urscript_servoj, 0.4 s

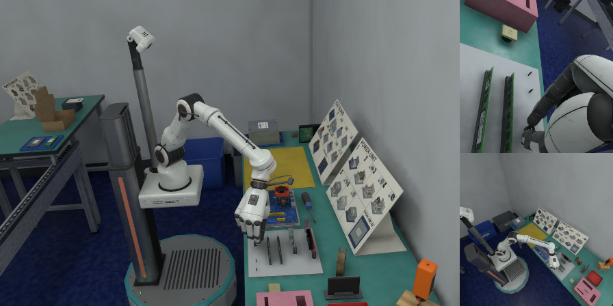R joints 43 32 84 -61 68 73, 474 -543 38, 0 -1 -100, -39 -92 1, 0, tips 22 51 176, 24 80 178, 9 62 95, -14 58 84, -30 58 76. Torso joints 429. Base. Camera 493 -1769 1048, -7 89 -46, 100 3 -9
servoj([0.7431, 0.5542, 1.4682, -1.0654, 1.1879, 1.2770])
rq_move(255)
set_thumb([0.022, 0.051, 0.176])
set_index([0.024, 0.080, 0.178])
set_middle([0.009, 0.062, 0.095])
set_ring([-0.014, 0.058, 0.084])
set_little([-0.030, 0.058, 0.076])
set_torso([0.429])
set_base([0.000, 0.000, 0.0000])

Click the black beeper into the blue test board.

servoj([0.6470, 0.3754, 1.6831, -1.0819, 1.1923, 1.3317])
set_thumb([0.022, 0.060, 0.174])
set_index([0.025, 0.072, 0.175])
set_middle([0.009, 0.063, 0.090])
set_ring([-0.015, 0.060, 0.080])
set_little([-0.030, 0.059, 0.073])
